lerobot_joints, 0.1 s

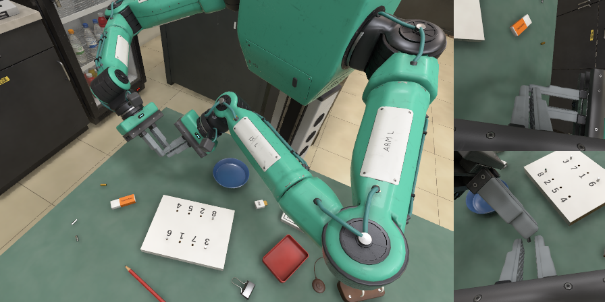R joints 58 47 -74 111 105 -58 125, 479 -68 92, -19 71 -67, 97 26 0, 16. L joints 73 26 -102 129 17 -74 143, 473 -42 106, 63 -42 -65, 21 -71 67, 4. Torso joints 689. Base. Camera 668 348 621, -47 -44 -77, -75 66 8
{"right_j1.pos": 58.2, "right_j2.pos": 46.9, "right_j3.pos": -73.9, "right_j4.pos": 110.6, "right_j5.pos": 104.7, "right_j6.pos": -58.2, "right_j7.pos": 124.5, "right_grip.pos": 14, "left_j1.pos": 73.4, "left_j2.pos": 25.7, "left_j3.pos": -101.5, "left_j4.pos": 129.4, "left_j5.pos": 17.3, "left_j6.pos": -73.6, "left_j7.pos": 143.2, "left_grip.pos": 3, "t1.pos": 688.6, "forward.pos": 0.0, "left.pos": 0.0, "turn_left.pos": 0.0}

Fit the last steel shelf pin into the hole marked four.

{"right_j1.pos": 58.2, "right_j2.pos": 46.8, "right_j3.pos": -73.9, "right_j4.pos": 110.6, "right_j5.pos": 104.6, "right_j6.pos": -58.1, "right_j7.pos": 124.7, "right_grip.pos": 14, "left_j1.pos": 73.5, "left_j2.pos": 25.7, "left_j3.pos": -101.5, "left_j4.pos": 129.5, "left_j5.pos": 17.3, "left_j6.pos": -73.7, "left_j7.pos": 143.2, "left_grip.pos": 0, "t1.pos": 688.6, "forward.pos": 0.2, "left.pos": 0.1, "turn_left.pos": 0.0}
